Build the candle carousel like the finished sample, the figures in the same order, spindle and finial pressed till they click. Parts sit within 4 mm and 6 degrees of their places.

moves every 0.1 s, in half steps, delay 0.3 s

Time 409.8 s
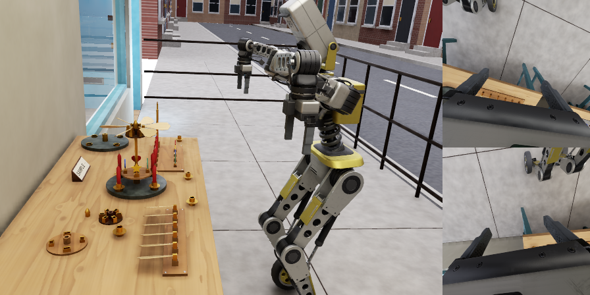C519 R530594735500600500523500403110e585556780 L555584502500600500523500403110e550540573

hold
R500496500 L500496500
R500482500e500482500 L500482500e500482500
R500466500e500464500 L500466500e500464500
R500454500e500456500 L500454500e500454500
R500448500e496460501 L500448500e503454499
R500452500e497460501 L500452500e503456499
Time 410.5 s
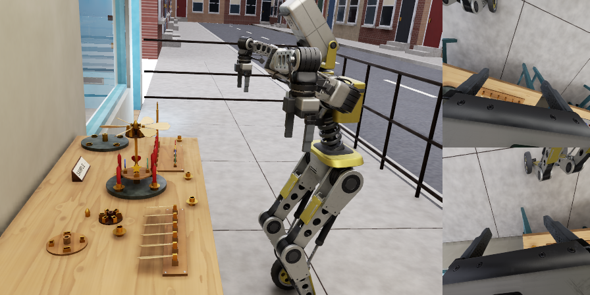C519 R530591735500600500523500403110e585555780 L555581502500600500523500403110e550539573

R500458500e500460500 L500458500e500460500
R500460500e500460500 L500460500e500460500
R500462500e500460500 L500462500e500462500
R500466500e502460501 L500466500e498464499
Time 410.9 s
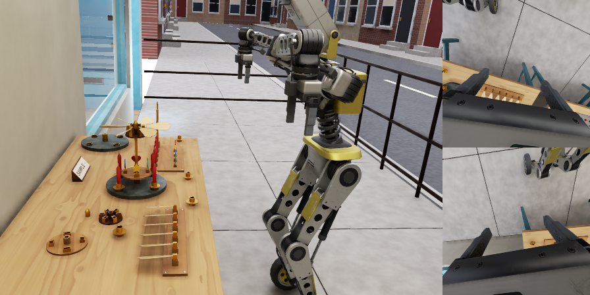C519 R530581735500600500523500403110e584546780 L555571502500600500523500403110e550529573

R500476500e506460500 L500476500e496468501
hold
hold
hold
